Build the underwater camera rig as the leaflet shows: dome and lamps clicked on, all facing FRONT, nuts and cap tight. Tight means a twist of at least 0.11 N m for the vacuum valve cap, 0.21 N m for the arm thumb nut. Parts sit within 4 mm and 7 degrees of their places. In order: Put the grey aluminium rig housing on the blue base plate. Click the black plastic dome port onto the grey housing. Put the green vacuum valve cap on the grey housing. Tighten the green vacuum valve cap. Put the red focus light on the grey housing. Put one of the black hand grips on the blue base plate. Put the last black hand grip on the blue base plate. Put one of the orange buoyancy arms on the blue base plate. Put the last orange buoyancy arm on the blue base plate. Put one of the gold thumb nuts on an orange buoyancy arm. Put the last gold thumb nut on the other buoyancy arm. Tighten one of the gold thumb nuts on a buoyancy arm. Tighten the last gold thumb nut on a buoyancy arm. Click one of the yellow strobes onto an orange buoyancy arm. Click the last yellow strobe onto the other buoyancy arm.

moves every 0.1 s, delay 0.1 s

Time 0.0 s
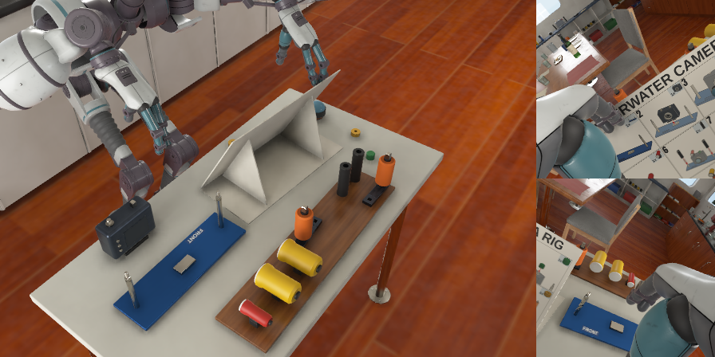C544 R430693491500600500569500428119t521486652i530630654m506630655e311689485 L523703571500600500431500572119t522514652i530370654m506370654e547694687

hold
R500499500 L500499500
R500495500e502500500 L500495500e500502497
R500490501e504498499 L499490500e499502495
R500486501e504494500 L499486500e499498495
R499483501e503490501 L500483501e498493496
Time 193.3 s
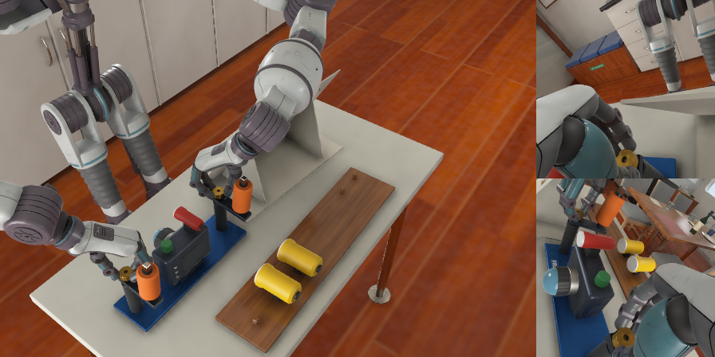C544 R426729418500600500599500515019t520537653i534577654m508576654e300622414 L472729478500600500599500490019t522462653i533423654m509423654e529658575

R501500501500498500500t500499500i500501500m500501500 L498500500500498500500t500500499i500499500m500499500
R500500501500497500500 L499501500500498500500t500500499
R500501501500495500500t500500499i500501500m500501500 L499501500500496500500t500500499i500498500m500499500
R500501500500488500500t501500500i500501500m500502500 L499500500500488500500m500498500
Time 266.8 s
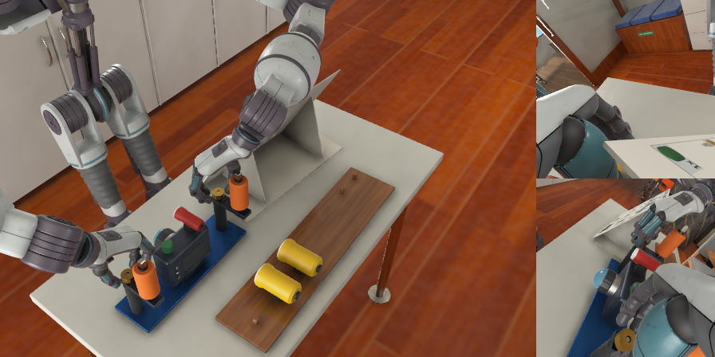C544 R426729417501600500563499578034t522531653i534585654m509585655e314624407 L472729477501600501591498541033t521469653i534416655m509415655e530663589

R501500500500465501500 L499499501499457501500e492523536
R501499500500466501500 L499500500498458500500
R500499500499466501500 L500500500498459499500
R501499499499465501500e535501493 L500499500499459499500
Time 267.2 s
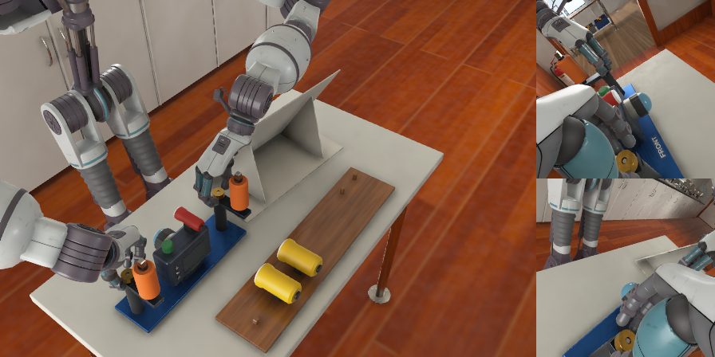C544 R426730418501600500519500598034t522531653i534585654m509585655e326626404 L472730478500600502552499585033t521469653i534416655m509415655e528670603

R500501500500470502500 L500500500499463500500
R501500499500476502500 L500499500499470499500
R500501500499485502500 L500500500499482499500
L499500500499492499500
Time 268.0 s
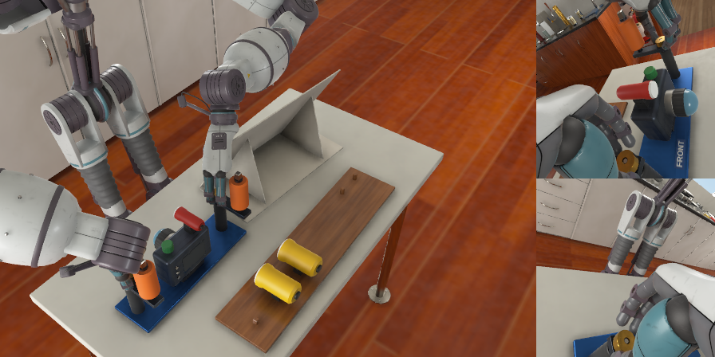C544 R426730417500600499472501596034t522531653i534585654m509585655e339627401 L471729478500600500497500600033t521469653i534416655m509415655e520682608

Lt500498500i500503500m500503500
Lt500494500i500506500m500506500
Lt500491500m500509500
Lt500496500i500506500m500505500
Lt500501500i500506500m500501500
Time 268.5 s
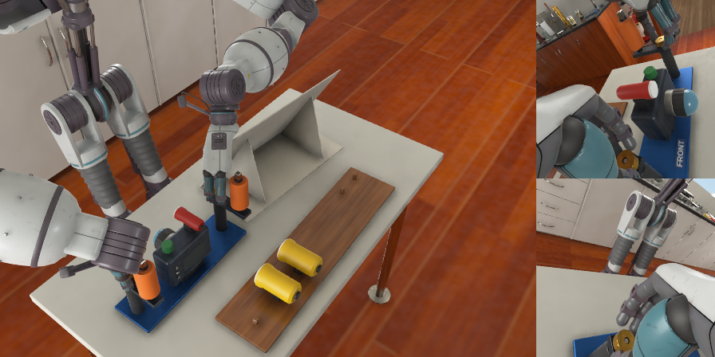C544 R426730417500600499472501596034t522531653i534585654m509585655e339627401 L472729478500600500497500600024t521465653i534421655m509420655e520682608

L500501500t501490497i499505498m499505497
Lt502475492i498510496m499512495
Lt504467488i497513495m499516493
Lt503473491i498510496m499512495
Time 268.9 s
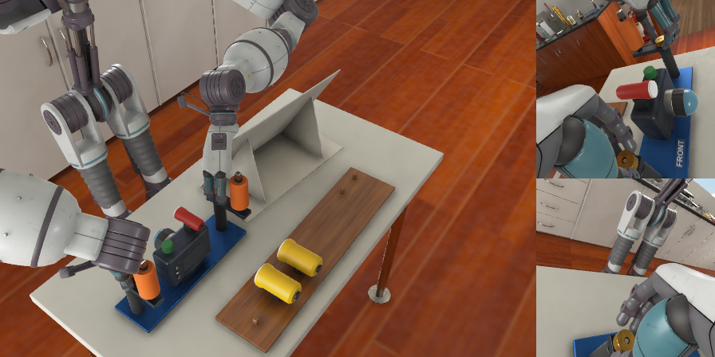C544 R426730417500600499472501596034t522531653i534585654m509585655e339627401 L471730478500600500497500600018t521462653i534425654m509422654e520682608

Li498511496m499513495
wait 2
Lt503473491i498512496
L500501499t503469488i498514495m500514494
L500501499501502500500t503467487m500515493
L500501499500507500500t503469488m500514494
L500501499500514500500t503466487i497515495m500516493
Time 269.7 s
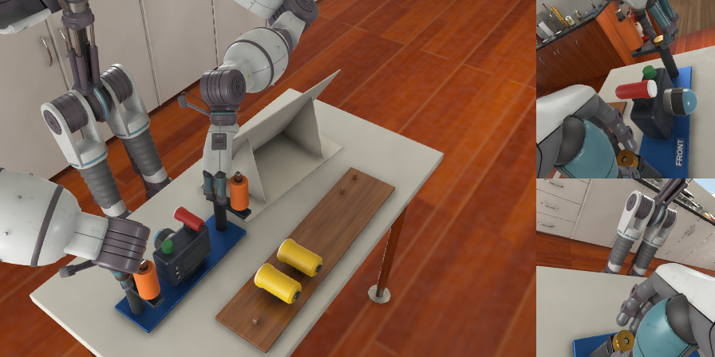C544 R426729417500600499472501596034t522531653i534585654m509585655e339627401 L472730478500600500499500600017t522462653i534425654m508423654e520682607

L499501500500522500500t503463485i496516494m500517493
L499501500501528500500
L499501500500530500500t500464485i497518494m499516493
L499501500500529501500t497464485i498519493
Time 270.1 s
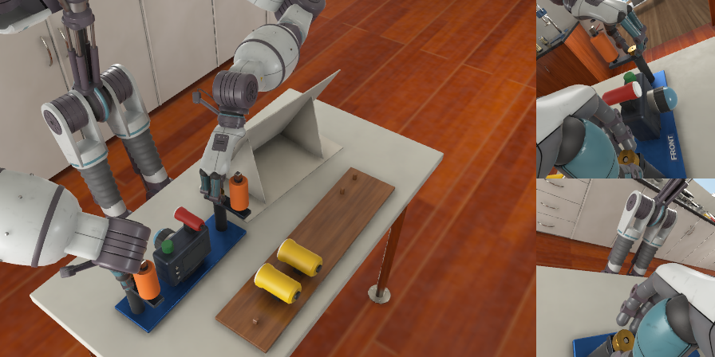C544 R426730417500600499472501596034t522531653i534585654m509585655e339627401 L472729478501600500530499595017t528462653i533423654m509425654e524675606

L498501501500524501500
L498501500500517501500t492465485m500513494
L499501500500509501500
R500500500 Lt490467486i497516494
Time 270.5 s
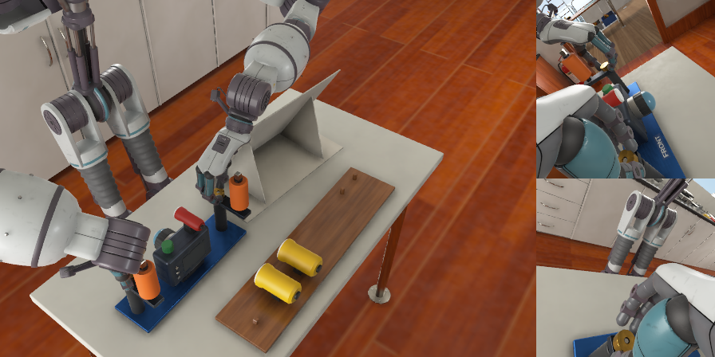C544 R426730417500600499472501596034t522531653i534585654m509585655e339627401 L472730478501600500556500583014t530460652i534425654m508426653e528669603

hold
Lt488468486i497515494m501512494
Rm500499500 Lt487469487i497514495
Rt500503500i500497500m500495500
Rt500507500i500493500m500492500
Rt500510500i500490500m500494500 Lt486469487
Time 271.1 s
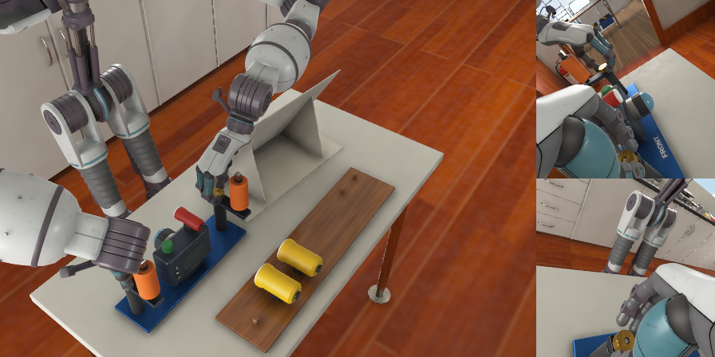C544 R426730417500600499472501596031t522532653i534583654m509582655e339627401 L472730478500600500556500583015t530460652i535425654m508425653e528669603

Rt500499500i500495500m500494500
Ri500495500m500495500 Lt485469486i497513495
Rt501511497i499497499m500495498
Rt502528492i498490496m499491495 Lt484469486
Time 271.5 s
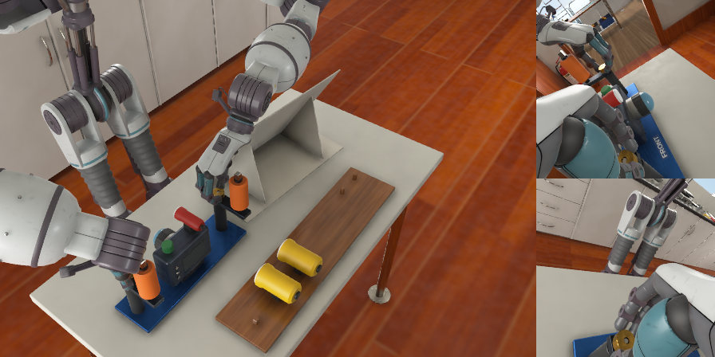C544 R426730418500600499472501596024t522531653i534576655m509575655e339627401 L472730478500600500556500583015t529460652i534426654m508424653e528669603

Rt504541485i497485494m499486492 Lt484468486i497514495m500514494
R501500500t505540484i498484493m499485492 Lt484467485
Rt505539485i498483494m499484493
R501500501
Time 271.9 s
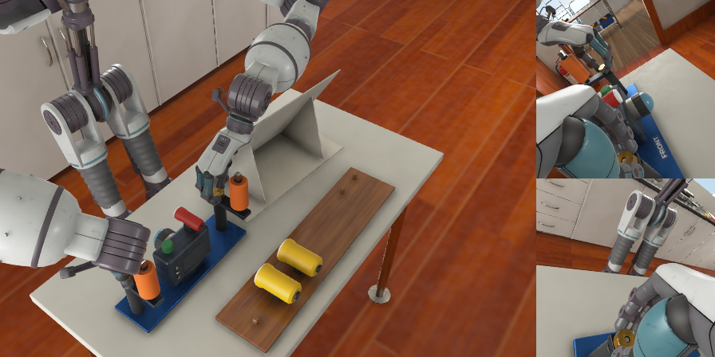C544 R426730417500600499472501596018t521536653i533574654m508575654e340627401 L471730478500600500556500583015t528460652i534426654m508424654e528669603

R501500500i497484494m499484492 Lt483466485
Rt505537485
Rt505536486i497485494m500484493
R502501500500505500500t504534487i497486495m500485493 Lt484467486i498512496
R502501500500510500500
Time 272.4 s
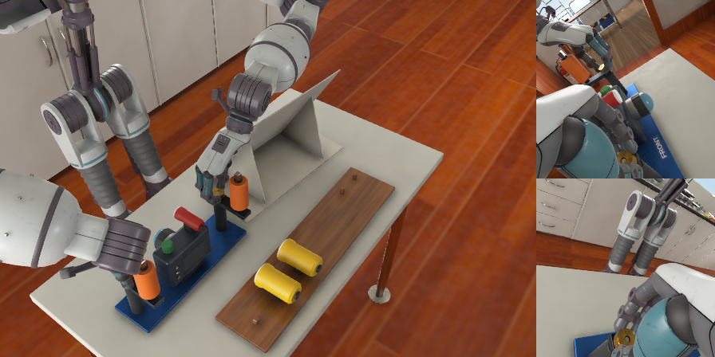C544 R426730417500600499472501596017t521537653i534574654m508575654e340627401 L471730478500600500556500583015t527461653i534427653m508423654e528669603

R501500500500518500500t504533488i497487495m500486493
R501501500500525500500t505532489e479497503 Lt485469486i498509496m500514494
R502501500500530499500
R502500500500531499500 Lt485470487i498508497m500513494
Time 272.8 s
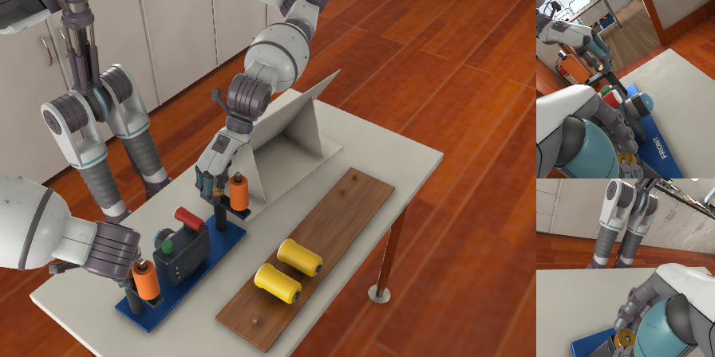C544 R426730417499600499493501600018t518537653i534574654m509577654e335627402 L471729478500600500556500583015t527461653i534428653m508423654e528669603

R502500500500531499500t510531489 Lt485469486m500514494
R503501500500531499500 Lt485467485i498510496m500515493
R503501499500527498500t515532489i497490496m498482493 Lm500516493
R503500499500522498500e482494505
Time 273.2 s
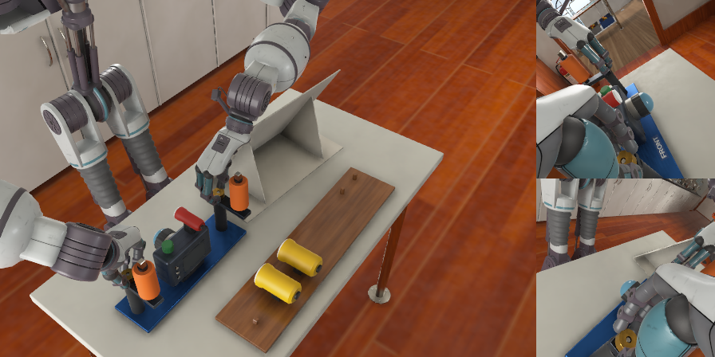C544 R426730417499600499534501594018t514537652i534572653m510578654e324627404 L471729478500600500556500583015t526460653i534427653m508423654e528669603

R503500499500514499500 Li498509497
Rt512532489m498481492 Lt485467485
L501501498
hold
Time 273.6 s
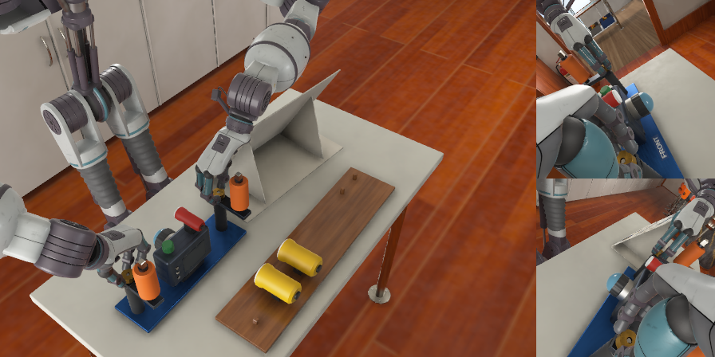C544 R426730418500600500552501586017t518537653i533571653m510579655e318625406 L471729478500600500556500583015t526460653i535428653m509422654e528669603

R503501498t512532488
Rt508521494i499494498m498487495 Lt493478492i498505498m500511496
R501501499t502505499i500499500m499497499 L500501499t497495498i500501499m500503499
R500500500t499500500i500501500m500501500 L500500500t500501500i500499500m500499500
Rt500499500
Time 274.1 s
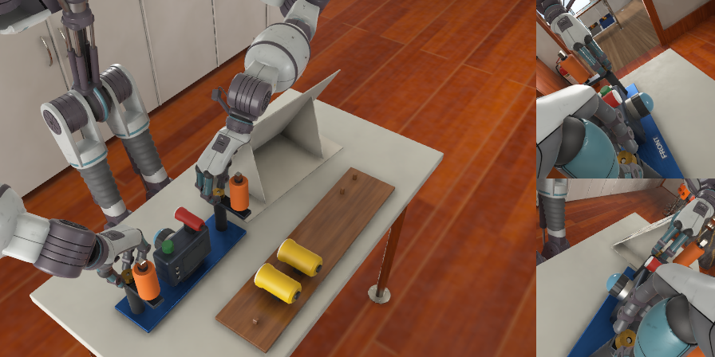C544 R426730418500600500552500586019t518536653i534571653m510579655e318625406 L471729478500600500556500583016t527461653i535427653m508422654e528669603

R501499499i500501500 Lt498501500m500499500
R501495499t501500500i500501500m500500499 L501498499i500499500m500499500
R499489500t500497500i500503500m500503500 L500494499t498503500i500496500m500496500
R496479503t501494499i500510500m500507499 L498486499t495505500i500492501m501495500
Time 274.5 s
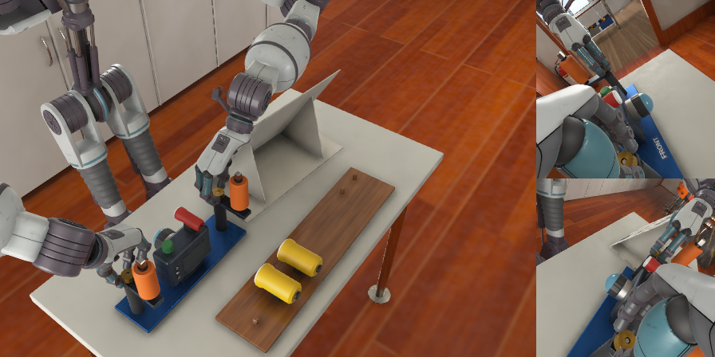C544 R426728417500600499553500585023t518534653i534574654m510581655e317625406 L471729478500600500557500582021t528464653i535425653m508420654e528669603

R493470506t502491500i499515501m499510500 L494479499t494504500i499491501
R493461506t503490500i500516501m499510500 L489473500i499495501m501499500
R494455504t502490501i500513501m499510500 L485468503t498500500e506486493
R497451502t501490500i500511500m499509500 L482466510m500501500
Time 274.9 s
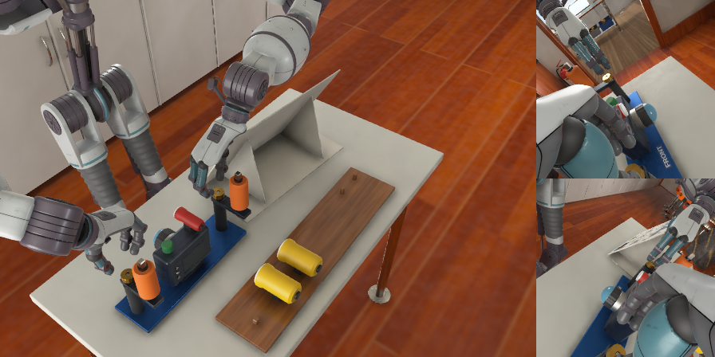C544 R424715419500600499553501585045t521525653i534590654m510592655e311622408 L468720478500600500557500582031t522468653i534417654m509416654e530666601

R503451501 L480466516501500500500
R512461503501500500500 L479469521
R522475505501501500500m500501500 L482472521
R536494508e531497487 L487480516
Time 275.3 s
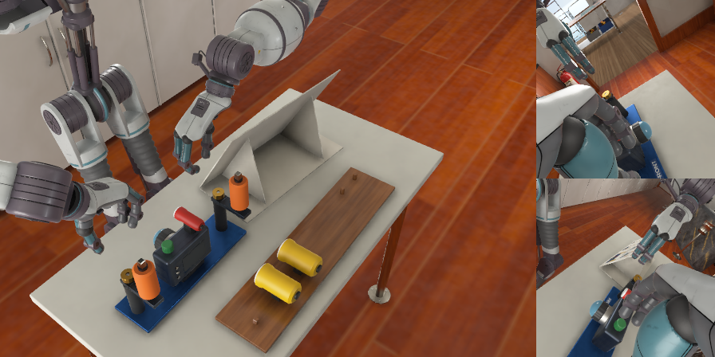C544 R426698420501600499553500585062t521517653i534598654m509599655e307619410 L460707485500600500557500582030t522467653i534417654m509417654e532661602

R546506510502501500500 L493488509
R552514511502501499500
R553516511 L501499500
R553517511501501499500
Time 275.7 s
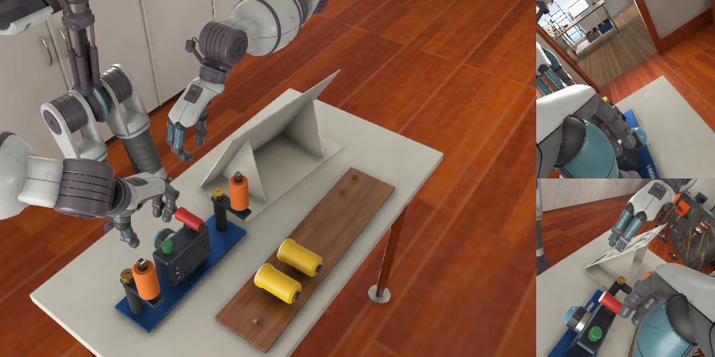C544 R444700424501600502554498584062t521516653i534599654m509599655e322619404 L458702488500600500557500582030t522467653i534417654m509417654e533659604

R552517512501502499500e551506491
R552517512501502498500e551506494
R552517512e550508496
R552519512500501498500e550512498
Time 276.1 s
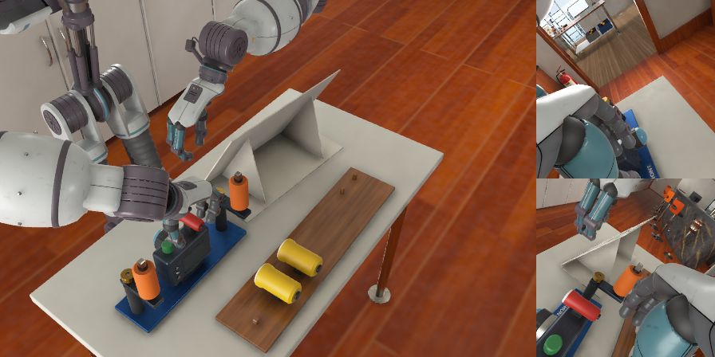C544 R465706429502600503556496583062t521516653i534599654m509599655e344621400 L457702488500600500557500582030t522467653i534417654m509417654e533658603

R553518512500502498500e550513500
R553516511501502498500e550512503 L500499500
R553517512e551513505
R552518512501501498500e550514508
